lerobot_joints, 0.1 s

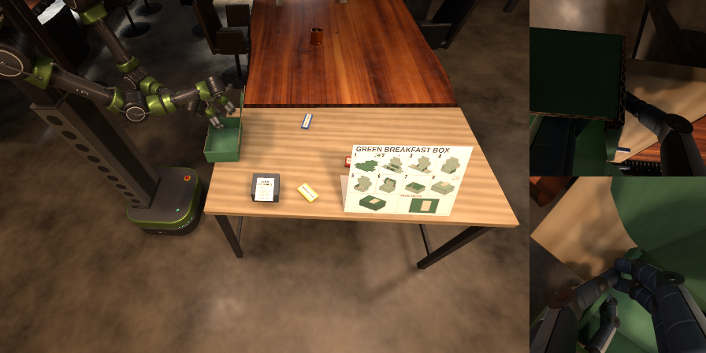R joints -27 33 60 38 -89 64, 611 130 915, 30 17 -94, 72 -68 11, 0, tips 0 -5 144, 12 5 146, -12 0 144. L joints -25 5 84 -46 -88 -53, 553 120 834, 44 0 -90, -3 100 -2, 4, tips 0 9 143, 12 -12 144, -12 -12 146. Torso joints 707. Base. Camera 938 -889 1817, -11 56 -82, 99 8 -7
{"right_j1.pos": -27.3, "right_j2.pos": 32.6, "right_j3.pos": 60.3, "right_j4.pos": 37.8, "right_j5.pos": -89.4, "right_j6.pos": 63.5, "right_grip.pos": 0, "right_thumb_x.pos": 0.0, "right_thumb_y.pos": -5.2, "right_thumb_z.pos": 143.7, "right_index_x.pos": 11.5, "right_index_y.pos": 4.8, "right_index_z.pos": 145.8, "right_middle_x.pos": -11.5, "right_middle_y.pos": 0.1, "right_middle_z.pos": 143.5, "left_j1.pos": -24.5, "left_j2.pos": 4.7, "left_j3.pos": 84.4, "left_j4.pos": -45.8, "left_j5.pos": -87.7, "left_j6.pos": -52.6, "left_grip.pos": 3, "left_thumb_x.pos": 0.0, "left_thumb_y.pos": 8.6, "left_thumb_z.pos": 142.8, "left_index_x.pos": 11.5, "left_index_y.pos": -12.3, "left_index_z.pos": 144.1, "left_middle_x.pos": -11.5, "left_middle_y.pos": -11.7, "left_middle_z.pos": 146.2, "t1.pos": 707.4, "forward.pos": 0.0, "left.pos": 0.0, "turn_left.pos": 0.0}

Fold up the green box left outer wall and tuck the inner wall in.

{"right_j1.pos": -27.2, "right_j2.pos": 32.6, "right_j3.pos": 59.9, "right_j4.pos": 37.8, "right_j5.pos": -89.0, "right_j6.pos": 63.3, "right_grip.pos": 0, "right_thumb_x.pos": 0.0, "right_thumb_y.pos": -6.6, "right_thumb_z.pos": 143.8, "right_index_x.pos": 11.5, "right_index_y.pos": 3.8, "right_index_z.pos": 145.8, "right_middle_x.pos": -11.5, "right_middle_y.pos": 6.0, "right_middle_z.pos": 146.6, "left_j1.pos": -24.6, "left_j2.pos": 4.8, "left_j3.pos": 84.1, "left_j4.pos": -45.8, "left_j5.pos": -87.7, "left_j6.pos": -52.5, "left_grip.pos": 0, "left_thumb_x.pos": 0.0, "left_thumb_y.pos": -8.4, "left_thumb_z.pos": 134.3, "left_index_x.pos": 11.5, "left_index_y.pos": 0.1, "left_index_z.pos": 138.7, "left_middle_x.pos": -11.5, "left_middle_y.pos": 4.7, "left_middle_z.pos": 139.6, "t1.pos": 707.2, "forward.pos": -0.1, "left.pos": -0.1, "turn_left.pos": 0.0}
